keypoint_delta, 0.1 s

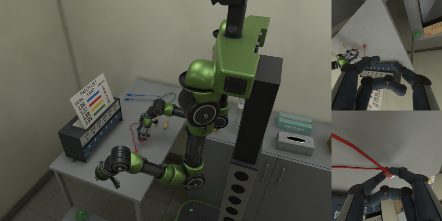R -156 1043 1110, -31 85 -42, 61 -16 -78, 0, tips 0 -10 145, 12 13 143, -12 -21 97. L -258 891 731, -13 79 60, -83 24 -50, 5, tips 0 21 146, 12 -23 146, -12 22 97. Base. Camera 1998, 0 60 80, 100 0 0

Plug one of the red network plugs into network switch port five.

R495497504478501536465501530t500517492i500477488m500500500 L500500500503499502496502497t500500500i500500500m500500501 B500500500
